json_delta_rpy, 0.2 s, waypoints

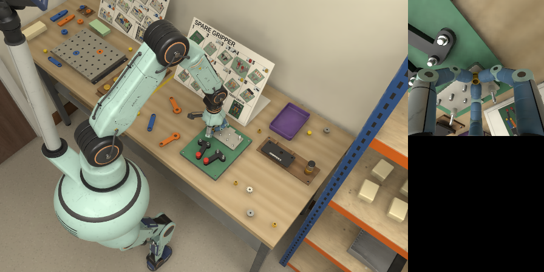R 402 -125 30, 0 0 -100, 95 30 -1, 12, tips 0 -14 132, 12 6 133, -12 7 133. Base. Camera -305 -655 1322, 43 35 -83, 64 -77 0

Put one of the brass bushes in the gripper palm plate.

{"arm": {"position": {"x": 0.0, "y": 0.0, "z": -5.0}, "rotation": {"roll": 0.1, "pitch": -0.1, "yaw": 1.1}, "grip": 0.00, "thumb": {"thumb_x": 0.0, "thumb_y": 5.7, "thumb_z": -3.8}, "index": {"index_x": -6.7, "index_y": -4.6, "index_z": -5.1}, "middle": {"middle_x": 8.5, "middle_y": -3.4, "middle_z": -5.8}}, "base": {"forward": 0.0, "left": -0.2, "turn_left": 0.0}}
